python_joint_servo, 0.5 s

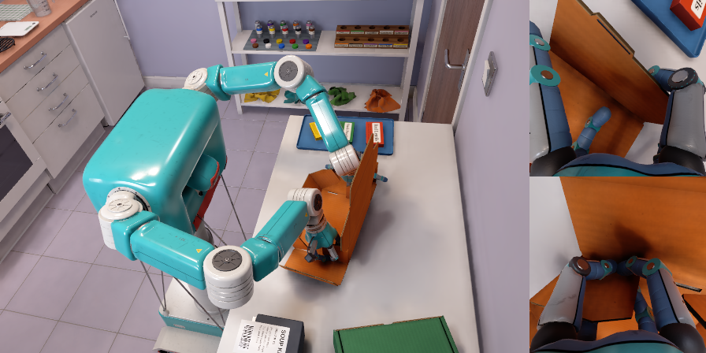R joints 90 42 -85 100 74 -76 -51, 512 -118 11, 31 -4 -95, -61 76 -23, 3, tips 0 -10 121, 7 0 118, 0 7 118, -6 0 118. L joints 109 23 -119 72 -80 84 142, 546 195 22, 11 59 -80, 15 79 60, 34, tips 0 27 110, 91 0 113, 0 -20 107, -94 0 110. Torso joints 380. Base. Camera 592 -751 973, -25 66 -71, 96 24 -11
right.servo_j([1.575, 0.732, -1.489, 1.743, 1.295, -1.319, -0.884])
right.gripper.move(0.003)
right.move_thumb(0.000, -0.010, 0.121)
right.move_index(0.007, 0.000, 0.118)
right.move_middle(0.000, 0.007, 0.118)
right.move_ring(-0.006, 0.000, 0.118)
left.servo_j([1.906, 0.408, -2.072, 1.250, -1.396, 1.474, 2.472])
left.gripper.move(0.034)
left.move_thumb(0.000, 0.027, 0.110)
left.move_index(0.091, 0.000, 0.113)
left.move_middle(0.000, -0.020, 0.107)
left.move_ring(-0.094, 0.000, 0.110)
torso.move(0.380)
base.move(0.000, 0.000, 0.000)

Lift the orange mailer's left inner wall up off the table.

right.servo_j([1.555, 0.719, -1.504, 1.729, 1.289, -1.304, -0.895])
right.gripper.move(0.000)
right.move_thumb(0.000, 0.007, 0.109)
right.move_index(-0.013, 0.000, 0.104)
right.move_middle(0.000, -0.014, 0.103)
right.move_ring(0.013, 0.000, 0.104)
left.servo_j([1.915, 0.403, -2.042, 1.238, -1.371, 1.479, 2.459])
left.gripper.move(0.004)
left.move_thumb(0.000, 0.010, 0.105)
left.move_index(0.085, 0.000, 0.118)
left.move_middle(0.000, -0.005, 0.102)
left.move_ring(-0.084, 0.000, 0.118)
